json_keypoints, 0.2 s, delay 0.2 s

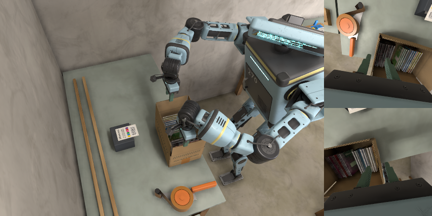R 558 -77 253, -1 -1 -100, 2 -100 1, 39. L 577 191 256, 0 1 -100, 2 -100 -1, 40. Base. Camera 857 687 1211, -20 -58 -79, -96 29 3
{"right": {"points": [559.3, -75.9, 372.6, 557.5, -47.4, 252.4, 558.9, -106.3, 252.8]}, "left": {"points": [576.8, 190.2, 376.4, 577.8, 161.0, 256.3, 576.8, 220.8, 256.6]}, "base": [0.0, 0.0, 0.000]}

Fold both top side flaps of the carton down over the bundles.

{"right": {"points": [563.3, -72.0, 354.2, 561.5, -43.4, 234.0, 562.9, -102.3, 234.4]}, "left": {"points": [579.1, 188.4, 354.0, 580.1, 159.2, 233.8, 579.1, 219.0, 234.2]}}
